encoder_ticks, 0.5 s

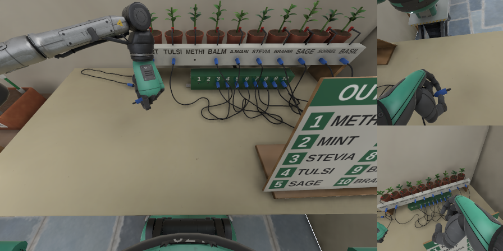R joints 96 82 -19 119 -75 107 -90, 366 -289 425, 20 61 -76, 83 -52 -20, 14, tips 17 26 106, 17 68 108, 6 43 74, -10 41 66, -22 39 60. L joints 102 35 -87 88 -74 106 93, 489 158 94, 17 38 -91, 81 48 35, 3, tips 18 -33 106, 19 -57 108, 7 -45 62, -10 -42 56, -22 -42 51. Torso joints 177. Base. Head 0 43. Camera 171 0 409, 57 0 -82, 0 -100 0
3146,2982,1828,3403,1193,3264,1028,14,17,26,106,17,68,108,6,43,74,-10,41,66,-22,39,60,3208,2447,1057,3044,1207,3250,3102,3,18,-33,106,19,-57,108,7,-45,62,-10,-42,56,-22,-42,51,177,0,0,2048,2049,2537

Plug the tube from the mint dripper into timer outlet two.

3147,2981,1828,3402,1193,3266,1029,14,17,27,105,17,68,108,6,43,74,-10,40,65,-21,39,60,3261,2387,1007,3063,1165,3223,2926,0,18,-38,104,20,-51,105,7,-45,62,-10,-43,55,-21,-41,52,177,0,0,2048,2048,2536
